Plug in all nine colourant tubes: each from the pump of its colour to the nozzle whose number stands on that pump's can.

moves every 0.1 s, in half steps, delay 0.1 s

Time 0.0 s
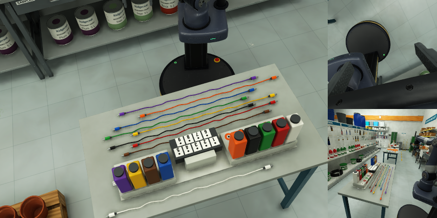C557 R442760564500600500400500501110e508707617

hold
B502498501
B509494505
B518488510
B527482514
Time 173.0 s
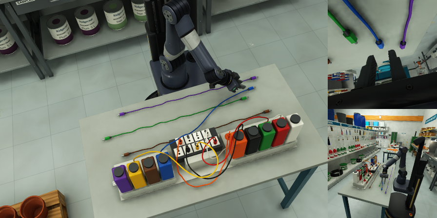C557 R565846502566571524466500594024e487743530

hold
R502500501
R510508503
R520518504
R535532507
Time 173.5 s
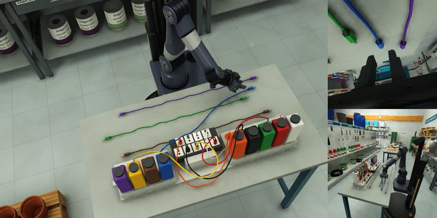C557 R566846502566571524466500594024e488743529

R544540510500502500500
R538538509
R524532506
R513522505
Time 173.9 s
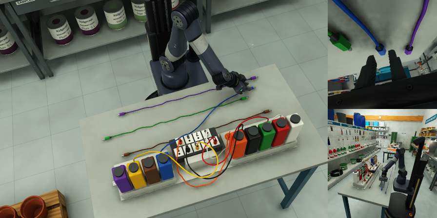C557 R575855504566571524467500594024e499746522

R507514504
R502506501
hold
hold
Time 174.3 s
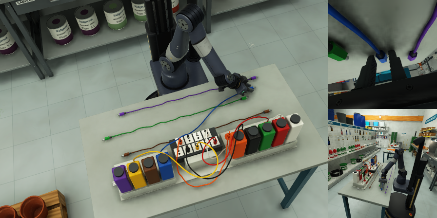C557 R577858505567571524467500594024e501747521

hold
hold
R499500502500500500476
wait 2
R498498499
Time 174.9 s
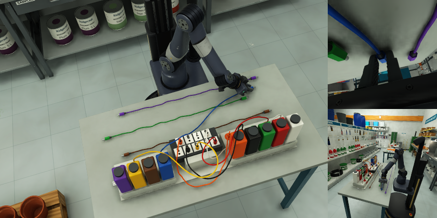C557 R577858505567571524467500594015e501747521

hold
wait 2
R496488500
R492472498
R487450491496498500500
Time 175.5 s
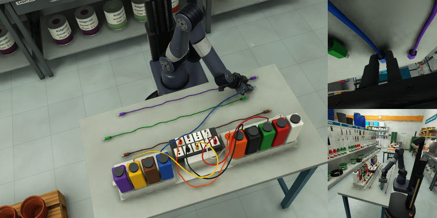C557 R576855505567571523467500594015e499746523

R483430484491494504500
R477412472481488510500
R473402458469484515500
R469398447462482520500
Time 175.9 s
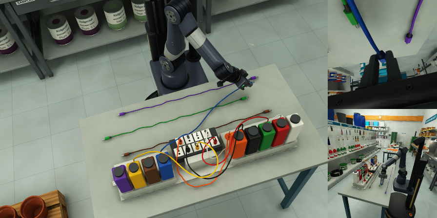C557 R572840500562576520461508592015e489743530

R467396443458478523500
R466394441458476523500
R466392441456476522500
R468394442456478522500
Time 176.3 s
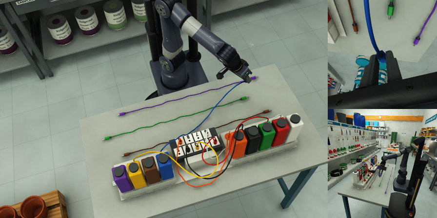C557 R565817488546589502444527578015e479741540

R469392440458478523500
R469394440458476523500
R468394437457476525500
R464396433455476524500
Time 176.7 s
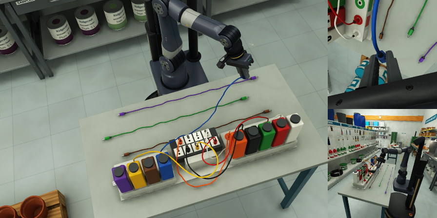C557 R558794475533592479427539556015e476741542

R459404428456478522500
R451408422456478522500
R450412416458476523500
R447414412457476525500
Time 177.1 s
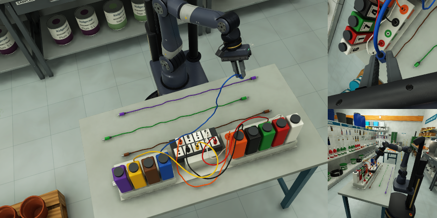C557 R549773459523586455413539530015e476741542

R446414411455478524500
R446412414455478521500
R446410414456476522500
R446410414456478522500
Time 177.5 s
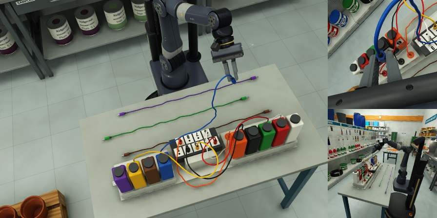C557 R536751437520569430404526499015e477741541

R448414415456478522500
R452420417457478520500
R454434416462480520500
R463470417471486516500
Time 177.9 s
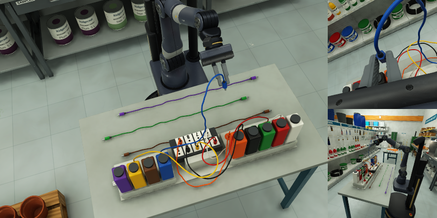C557 R526735421522550417403510480015e478741538

R472510417479490509500
R482548415
R487576415
R492590423502500501500
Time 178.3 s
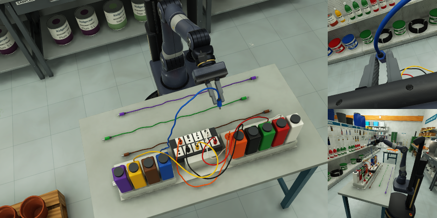C557 R521742400525541412404501473015e481742528

R492596434507500504500
R492608455518500505500
R495618479528500506500
R494624499535500510500
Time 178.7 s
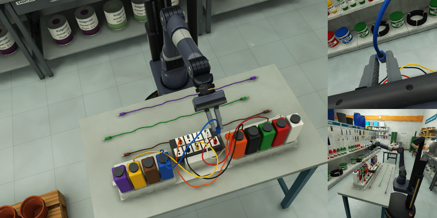C557 R520762390524550417404500473015e483744520

R494626511542500511500
R491620525539494512500
R485602540529486509500
R475574564514474503500
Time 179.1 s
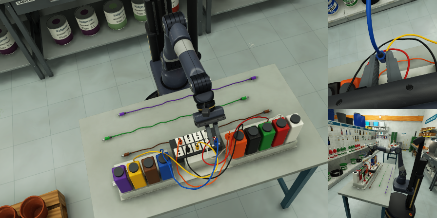C557 R518791394522574436405500468015e484746513

R466550584503464499500
R459536596496458495500
R460538595493458496500
R466554575493468496500
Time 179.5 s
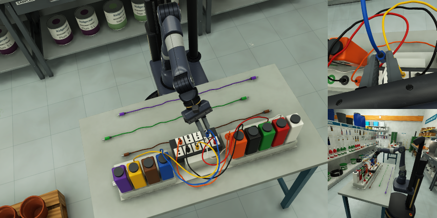C557 R511802413540573444418501442015e478742528

R474572552495480497500
R490578522498490499500
R506574497
R519560478
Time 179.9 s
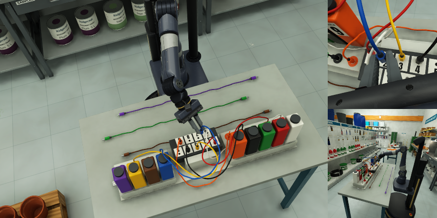C557 R508818419547571447424501435015e477742527

R523540474
R519520478
R512506486
hold
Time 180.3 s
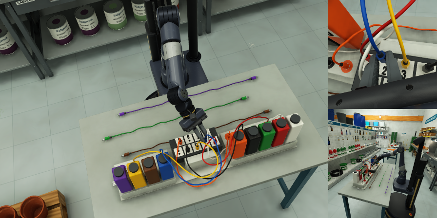C557 R512824414546571447424501435015e478744520

R500500500
hold
hold
hold
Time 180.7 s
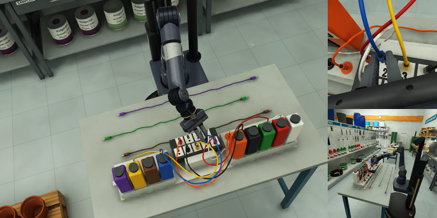C557 R512824414546571447424501435015e478744520

hold
R499510502
R499522502499500502500
R500530500
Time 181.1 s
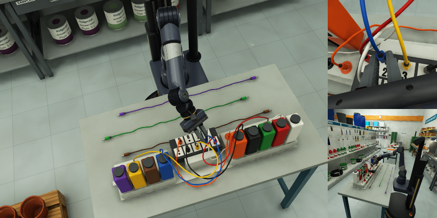C557 R512826414546571446424500435015e479744519

R502528501
R499522502
R499514502
R497508501
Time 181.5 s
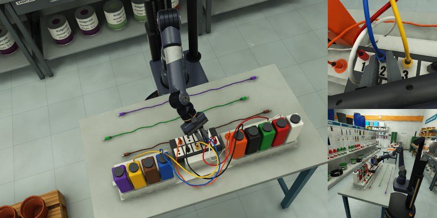C557 R513831414546571446424500435015e479745516

hold
R499502502
hold
hold
R499508502
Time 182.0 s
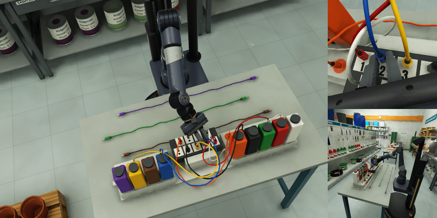C557 R512831414546571446424500435015e479745516

R499516502
R498528504
R500536504
R499542506
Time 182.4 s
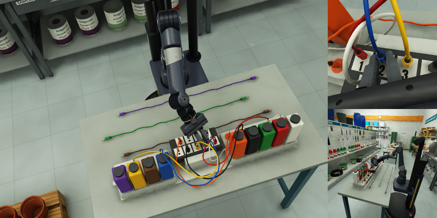C557 R512834414547569445424499435015e479745515

R499544506
R499542506
R499540506
R500530504
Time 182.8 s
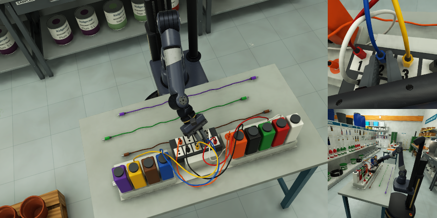C557 R512834414548567443424499435015e479745514

R500518504
R499508502
R499500502
R500498500
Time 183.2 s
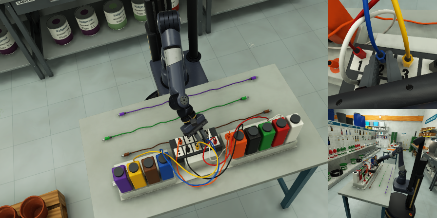C557 R512834414546570446424500435015e479745515

hold
hold
R499498502500500500510
R499498502500500500509
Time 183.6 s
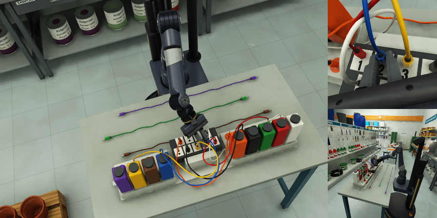C557 R512834414546571446424500435015e479745515

hold
hold
R498496504
R493488508
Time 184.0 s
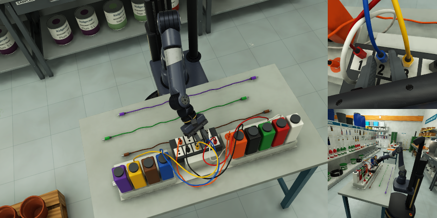C557 R512834415546571446424500435024e479745515

R485478519501500503500
R477468535502498505500
R470462552504492514500
R464462571508486523500
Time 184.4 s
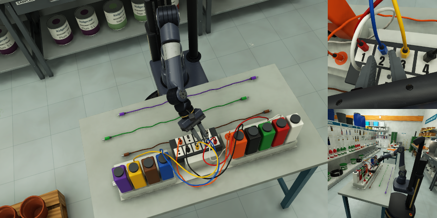C557 R508828422544574448426497433024e478743525

R454472582512482532500
R441486584515480540500
R423500579516476545500
R409514571516476545500
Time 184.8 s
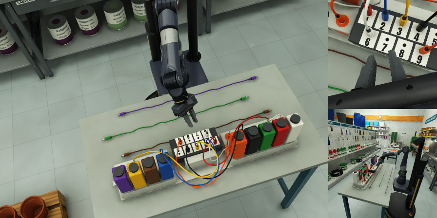C557 R495824439527588462440485422024e477741540

R399522566516476545500
R395524564517474548500
R393522563517474548500
R393522560518476546500
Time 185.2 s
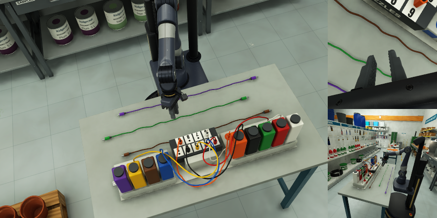C557 R476828451505596474459478412024e477741544

R393520560518476546500
R393520560516474547500
R394518561516474547500
R394518561517476548500
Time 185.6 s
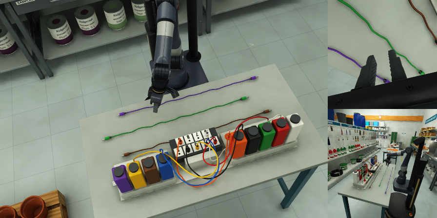C557 R450833466472595484486479403024e478742551

R397518556518476546500
R399520552516474545500
R410528545515476544500
R427540531516478543500
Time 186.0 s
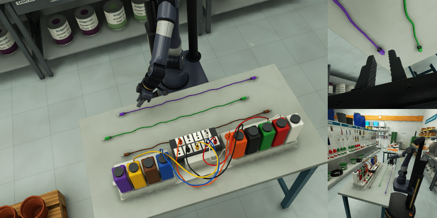C557 R429838478444582487509490401024e479742552

R449544515513482534500
R472538505508486523500
R488526501504492514500
R496512498
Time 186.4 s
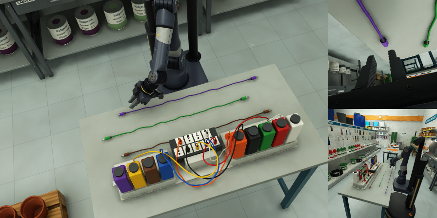C557 R421845479431571486520500402024e477741542

hold
hold
R492506498500498500500
R482514495
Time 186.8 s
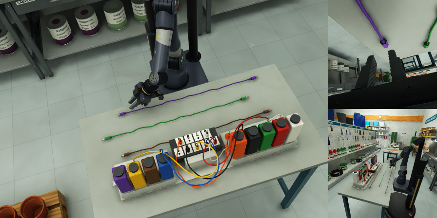C557 R421846479431571486520500402024e476741541

R468524492500498500500
R459530487500496500500
R459534487500494500500
R465532490
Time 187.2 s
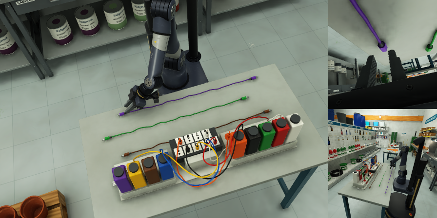C557 R412852477431571484523500403024e472742531

R474528493500498500500
R484524496
R490518497
R494512499
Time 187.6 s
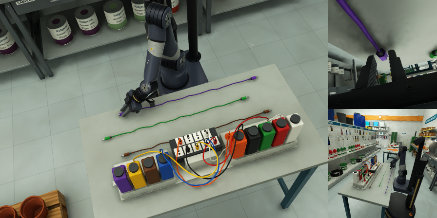C557 R408858475431571483524500403024e467744523

hold
hold
R500500500500500500476
hold
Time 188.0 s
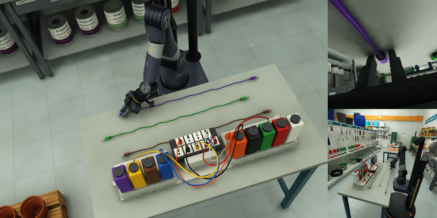C557 R408858475431571483524500403018e467744522

hold
R499500502
hold
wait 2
R502488501
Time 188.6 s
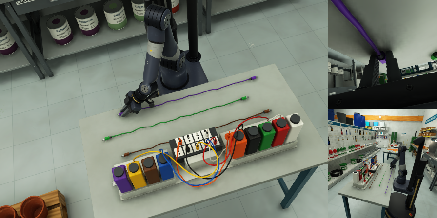C557 R408858476431571483524500403015e467744523

R504474500
R506456497497504496500
R508444489494508490500
R506444476490514481500
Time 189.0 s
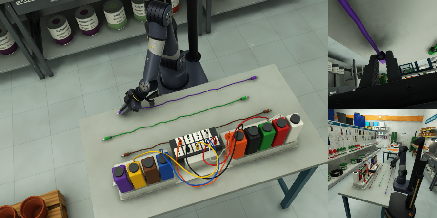C557 R409851475432572483522498403015e472742532

R505448462485522474500
R503454452481528467500
R503458447479530464500
R503458445476532460500
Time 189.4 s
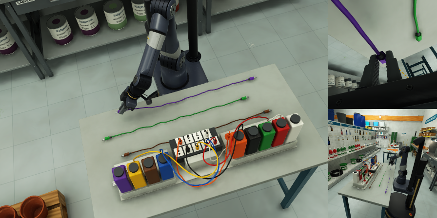C557 R410840466446583485503484401015e473742535

R505458444476532460500
R505460441476532460500
R504464438476532460500
R503472436477532463500
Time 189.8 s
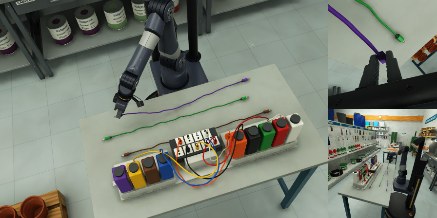C557 R411831454469593479473470408015e469742530

R503478431477532463500
R502486428478530461500
R501488426476530460500
R502488424475532462500
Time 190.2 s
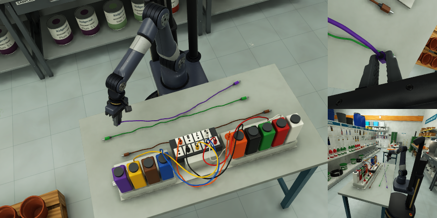C557 R412827439490594468444469423015e462745521

R502488424475532462500
R501488423476532460500
R500488425478532461500
R503492427477532463500
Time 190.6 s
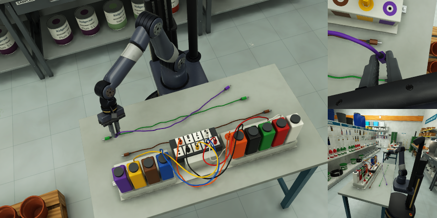C557 R412824422508588453419478445015e455749513

R507498429477532463500
R510512431478528465500
R516524433481524472500
R517530439487516482500
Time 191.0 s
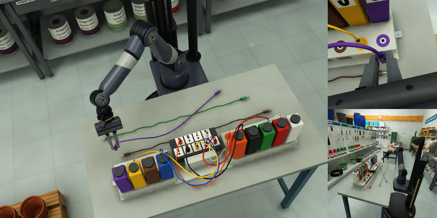C557 R414825406518575437406495467015e450753505

R518532446492508489500
R513524459496504495500
R510516473
R504506488
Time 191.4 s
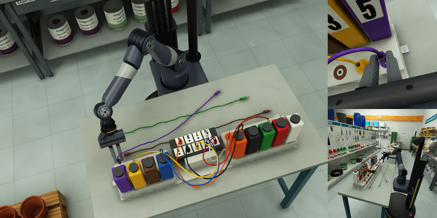C557 R417831395519571432404500473015e448757499

hold
R501498503
hold
hold
hold
